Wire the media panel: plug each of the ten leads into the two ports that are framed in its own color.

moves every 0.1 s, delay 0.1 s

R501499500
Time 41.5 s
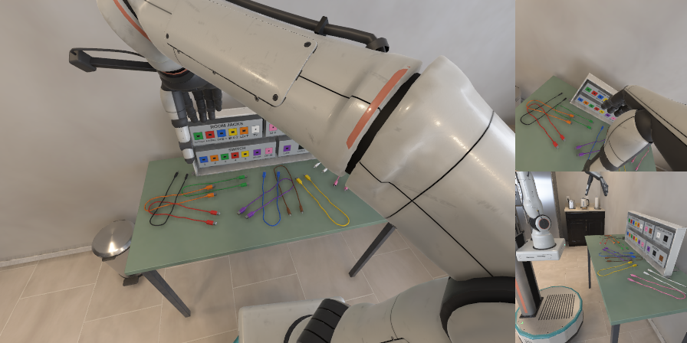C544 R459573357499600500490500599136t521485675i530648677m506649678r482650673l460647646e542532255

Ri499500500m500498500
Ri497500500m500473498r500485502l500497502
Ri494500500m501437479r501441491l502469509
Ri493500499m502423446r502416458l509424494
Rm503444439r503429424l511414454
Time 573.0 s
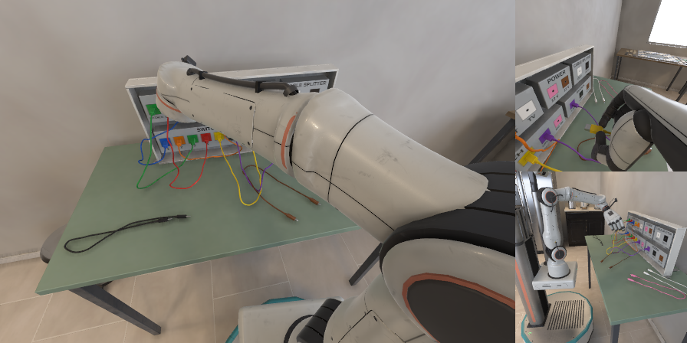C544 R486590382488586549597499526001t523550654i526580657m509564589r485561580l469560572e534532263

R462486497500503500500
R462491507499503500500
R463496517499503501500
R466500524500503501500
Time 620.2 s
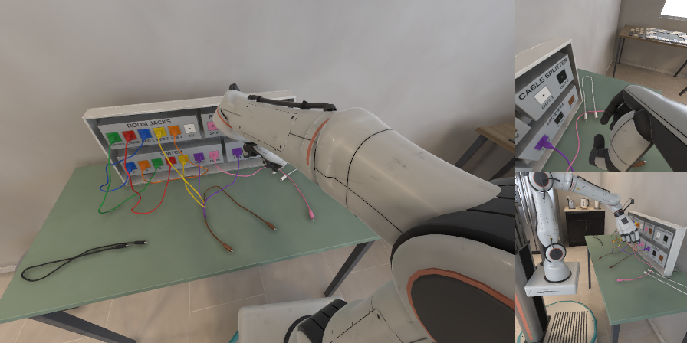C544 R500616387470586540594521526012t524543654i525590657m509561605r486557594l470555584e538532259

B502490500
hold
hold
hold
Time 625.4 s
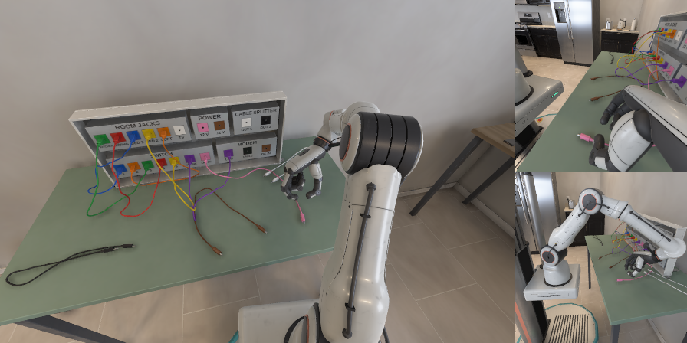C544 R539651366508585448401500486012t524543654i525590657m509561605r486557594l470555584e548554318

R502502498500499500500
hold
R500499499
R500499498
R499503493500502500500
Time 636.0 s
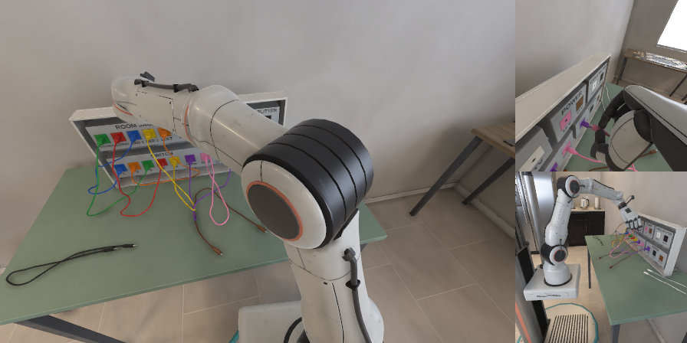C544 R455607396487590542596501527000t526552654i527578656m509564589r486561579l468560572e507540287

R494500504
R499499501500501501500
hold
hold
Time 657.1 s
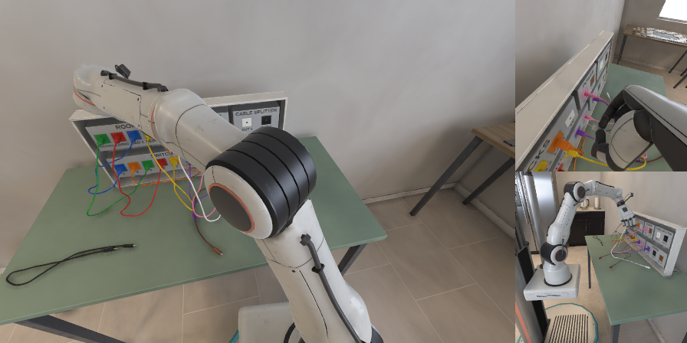C544 R433608391472588538595520523000t525554654i526578656m509564588r485561579l468560572e500544290

Rt502519490i505480486m500501499r500501499l501500499
Rt501515493i503484490m500501497r500502497l500501498
Rt501510495i503488492m500501498r500502498
Rm500499500r500501499l501500500
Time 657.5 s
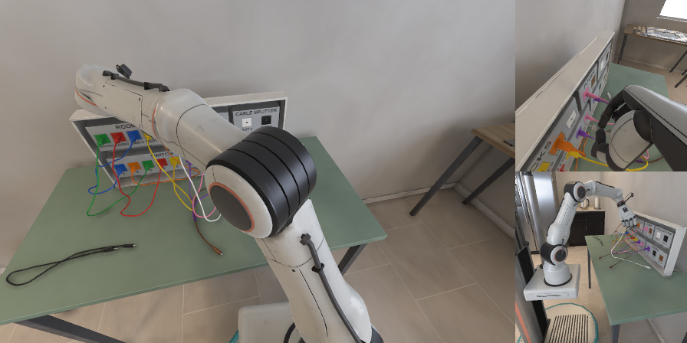C544 R433608392472588538595521523000t524554654i531577656m509565586r486562577l468561570e501544290

R502499499m500499502r500500501
hold
R502499499
hold
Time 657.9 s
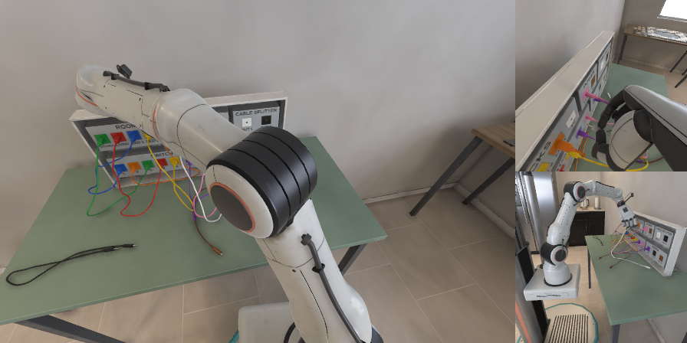C544 R433608391472588538595521523000t524553654i528577656m509564588r486562578l469560571e501544290

hold
Rm500500501r500499501l501499501
hold
R501499502499500500500
R500501508498500500500
R499503514497499499500
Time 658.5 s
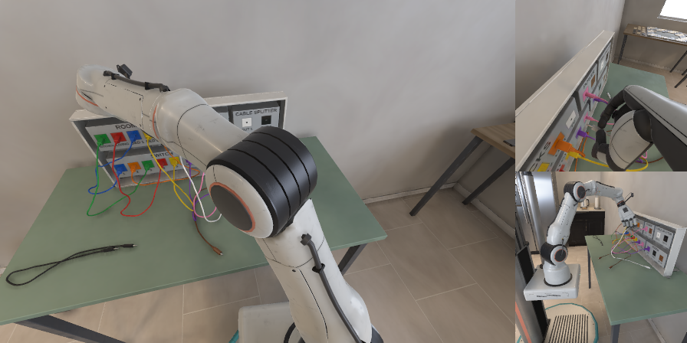C544 R433608392472588538595521523000t524553654i528577656m509564589r486561579l469559572e500545291

R498503516496499499500
R498502515497499500500t503511495
R498500512
R499498507t503513494i501486491
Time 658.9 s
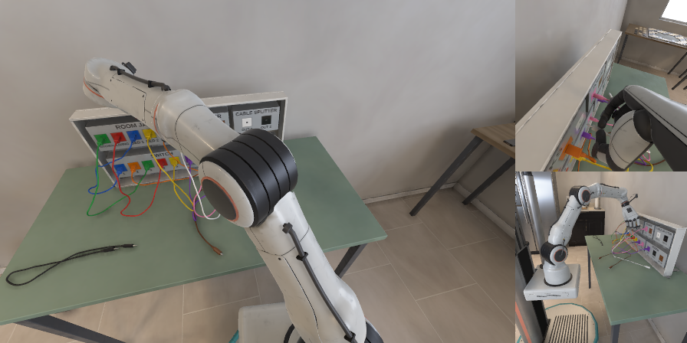C544 R432610399472590533595521523000t524553654i528577656m509564589r486561579l469559572e496550297

R500498503t503511496i501488493
Rt503511495
Ri502489493
hold
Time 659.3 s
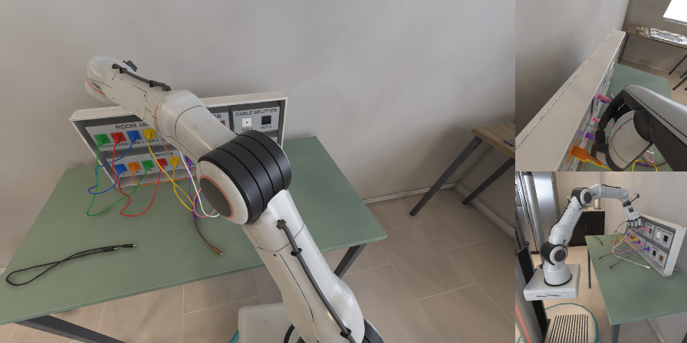C544 R431609400472590533595521523000t525553655i527577656m509564589r486561579l469559572e495550298

hold
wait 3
R501498500
R501498502
R501499503
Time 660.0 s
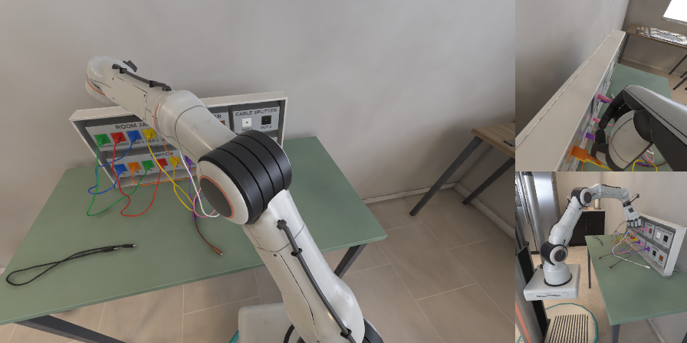C544 R431609401472590533595521523000t525553655i526577656m509564589r486561579l469559572e495551298

R501499502
R501498501t502512494i503488492
Rt502515492i503485490
Rt502515493
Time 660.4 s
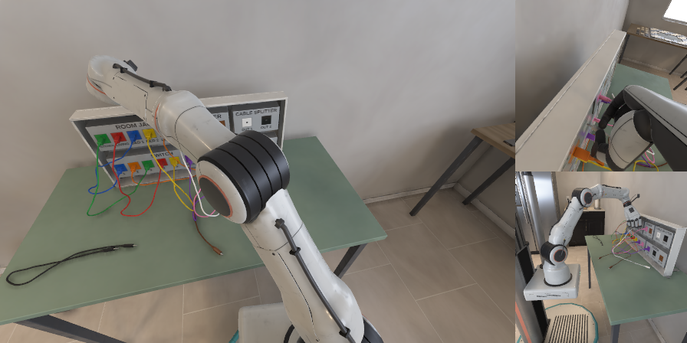C544 R431609402472590533595521523000t525553655i527577656m509564589r486561579l469559572e495551299

Rt502511495i500488492m500500499r499501499
Rt503513494i497485490
hold
R501498499t504511495i501488492
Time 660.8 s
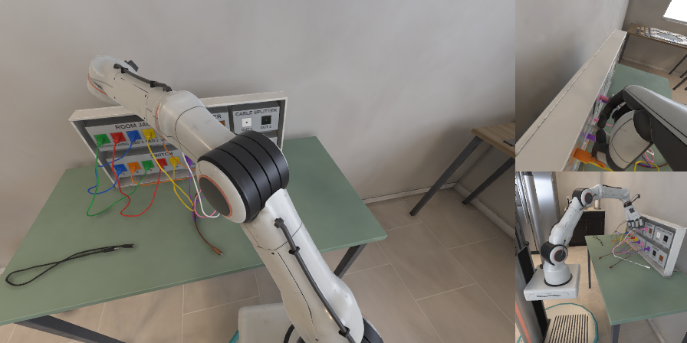C544 R431609402472590533595521523000t524553655i528578656m509564588r485562579l469559572e495551299

R501498501m500500501
R501497502t504512494i501486491
R500496502t504515492i501484489
R500495502t504518490i501481487
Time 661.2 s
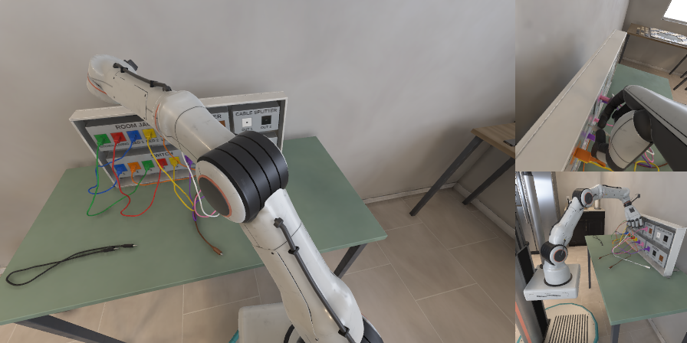C544 R431609402472590533595521523000t525553655i529578656m509564589r485562579l469559572e495552299

R500494502t505521489i500478484
R500494502t506523487i502476483
Rt507525486i505476483
hold
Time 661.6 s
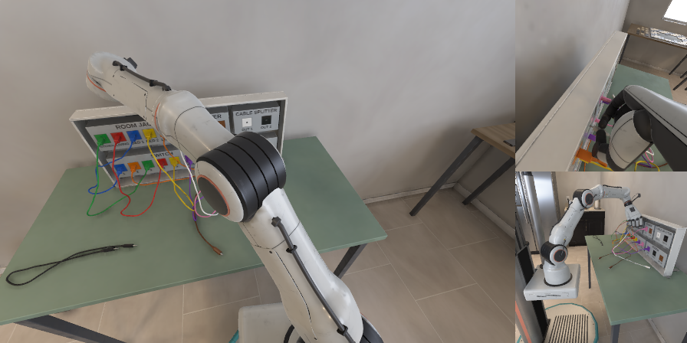C544 R430608403472590533595521523000t524554654i526578656m509564589r485562579l469559572e494553300

hold
R502497502
R502496503
R502495504
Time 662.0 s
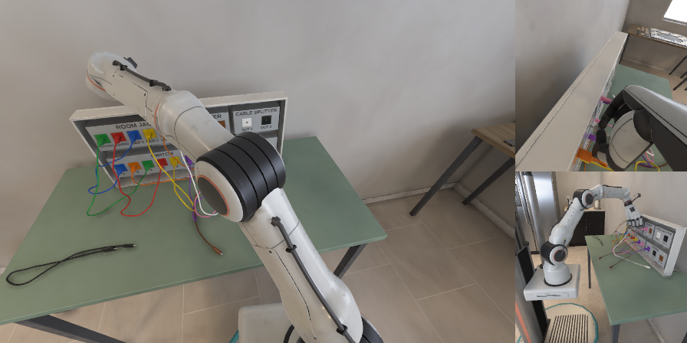C544 R430608403472590533595521523000t523554654i526578656m509564589r485562579l469559572e494553300

R502495504
R503497504
hold
R502498503
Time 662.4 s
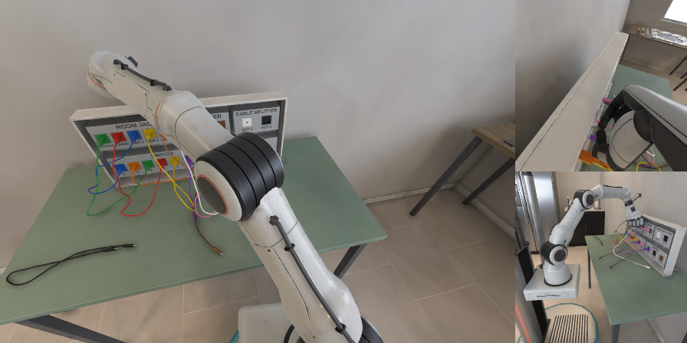C544 R430608404472590532595521523000t523554655i526578657m509564589r485562579l469559572e494553301

R501499504
R499498504
R498497504
R499496505
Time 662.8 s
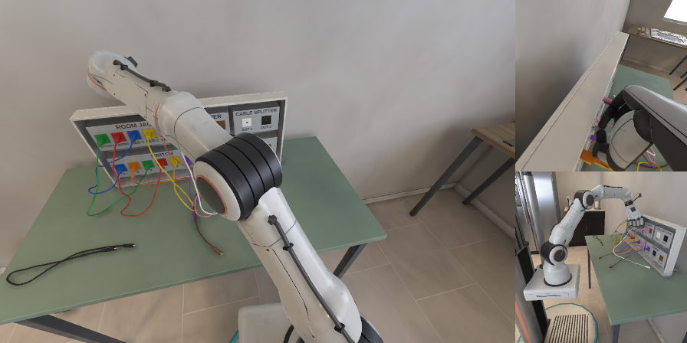C544 R430608405472590533595521523000t523554654i526578657m509564589r485562579l469559572e493554302

R500495506t505525485
R502495505
R504495504
R504497503
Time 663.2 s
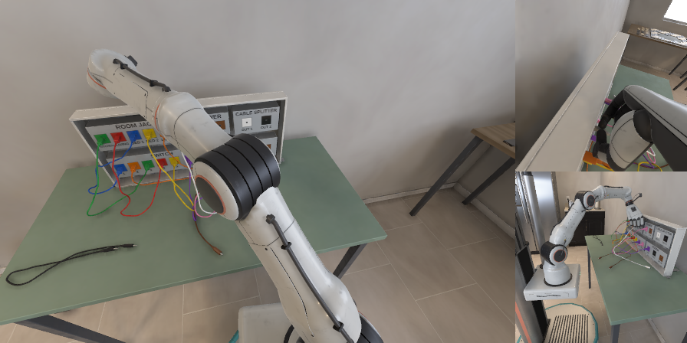C544 R430608405472590532595521523000t523554654i526578657m509564589r485562579l469559572e493555302

R504498503
R502498503
R501498502
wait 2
R500496503
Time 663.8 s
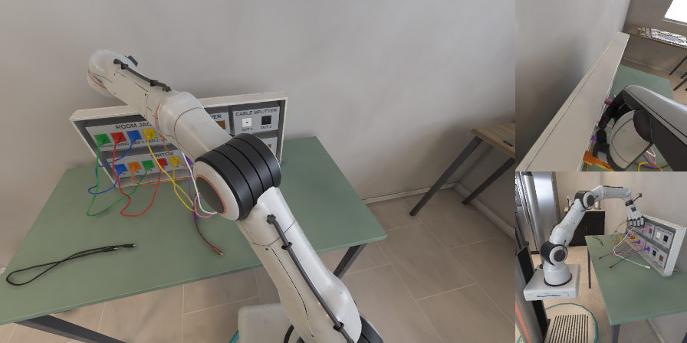C544 R430608405472590533595521523000t523554654i526578657m509564589r485562579l469559572e493554302

R500495504
R502496505
R503497504
R502498504
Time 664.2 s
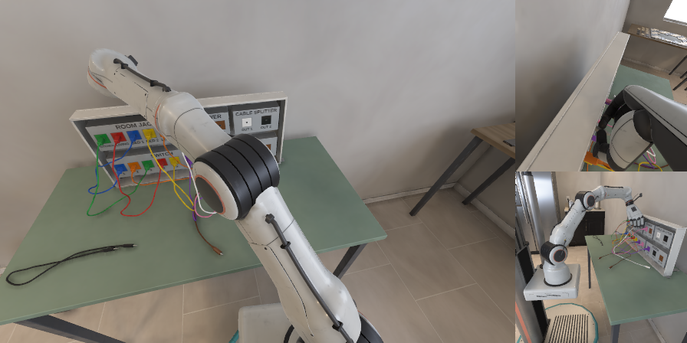C544 R430608406472590532595521523000t522554654i526578657m509564589r485562579l469559572e492555303

R501499503
R501499500
R502499497t504519489i504481488
Rt501507497i501493497
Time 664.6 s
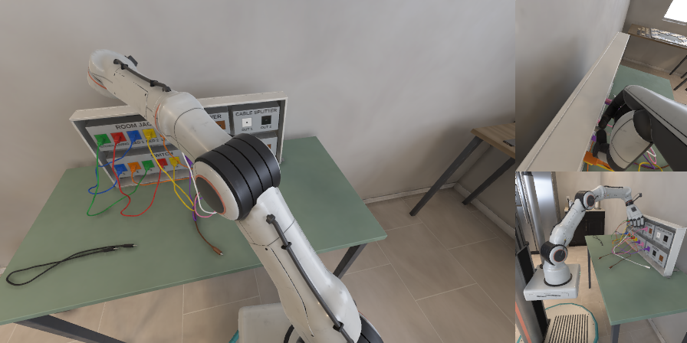C544 R430608405472590533595521523000t523554654i526578657m509564589r485562579l469559572e493554302

Rt499500500i500501500l500500501
R502499498t500499500i500502500l500500501
Rt500498500i500503500l501500500
Rt500498500l501500500
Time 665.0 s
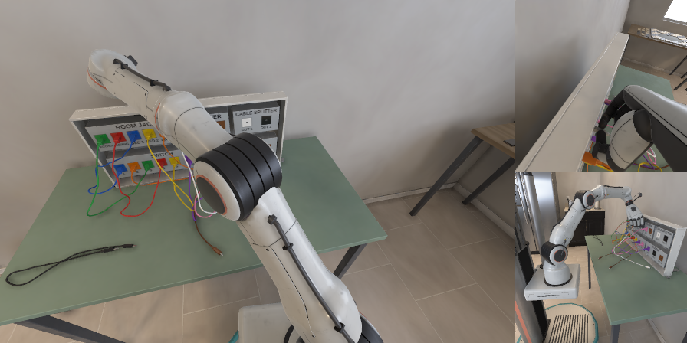C544 R430608405472590533595521523000t523552655i526580657m509564589r485562579l468559572e493554301

Rt500494500i499506500m500499502r500499502l501499501
Rt501492500i499506500m500499508l500500504
Rm500499508r500497508l501498505
Rt501499500m500500509r500498505l501497508
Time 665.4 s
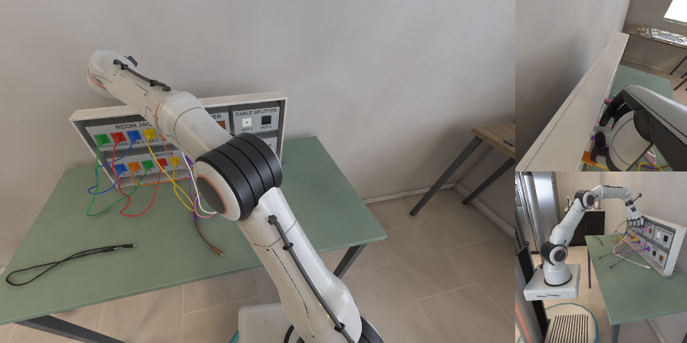C544 R430608405472590533595521523009t524545655i525586657m509563596r485560582l468558575e493554301

Ri500501499m500499507r500498509l501498507
Rm500498506r500499507l500500504
R502497498t501499500i500502500m500499505r500499506l501500502
R504491492t500497500i499503500l501500502
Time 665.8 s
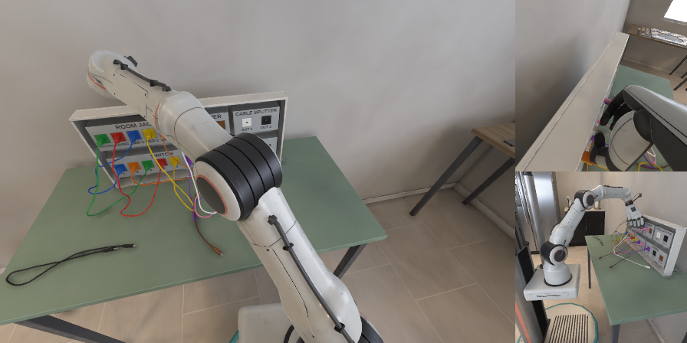C544 R430608405472590533595521523007t524546655i525588657m509561604r486557592l469556582e493554301

R508484484t500497500r500500502
R513478474l501500502
R519477468501501499500l501499501
R531480471502502498500
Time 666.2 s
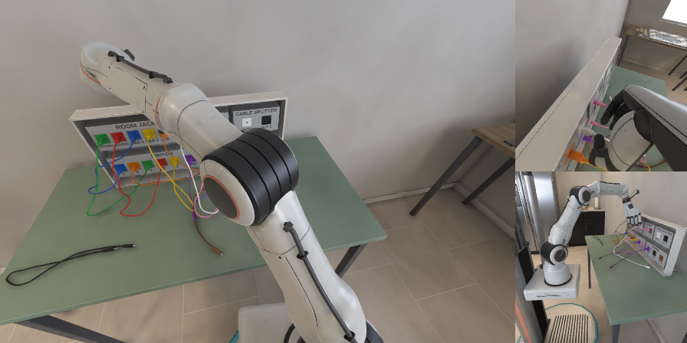C544 R434601397472590534595521523012t524543655i525590657m509562605r486557594l470556584e497549296

R542484478503503497500
R550489485504504496500
R553494490504504496500
R553501497504505496500
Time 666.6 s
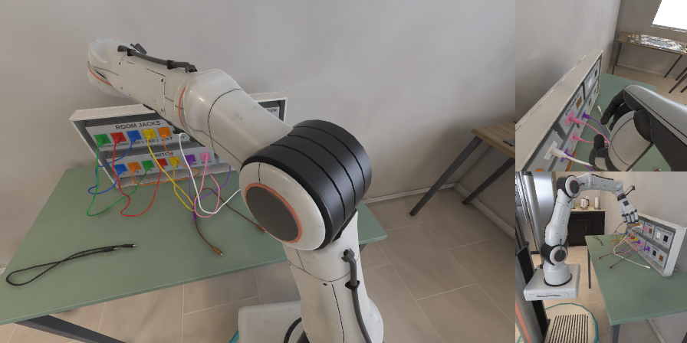C544 R452595389476589540596517520012t524543655i525590657m509562605r486557594l470555584e511538284

R553507501504505496500
R552515505503505496500
R550520507502506497500
R545526509502506497500
